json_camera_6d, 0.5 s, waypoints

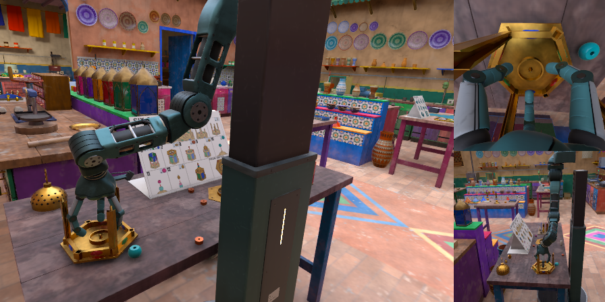R -340 197 717, -7 96 28, 30 28 -91, 65, tips 0 -41 153, 35 20 153, -35 20 153. Base. Camera 466, 6 -96 -29
{"arm": {"position": [-0.340, 0.197, 0.717], "rotation": [0.952, -0.017, 0.307, 0.299, 0.284, -0.911], "gripper": 0.065, "thumb": [0.000, -0.041, 0.153], "index": [0.035, 0.020, 0.153], "middle": [-0.035, 0.020, 0.153]}, "base": [0.000, 0.000, 0.000]}

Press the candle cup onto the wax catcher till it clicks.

{"arm": {"position": [-0.340, 0.084, 0.692], "rotation": [0.896, 0.058, 0.440, 0.409, 0.278, -0.869], "gripper": 0.065, "thumb": [0.000, -0.041, 0.153], "index": [0.035, 0.021, 0.153], "middle": [-0.036, 0.020, 0.153]}, "base": [0.000, 0.000, 0.000]}
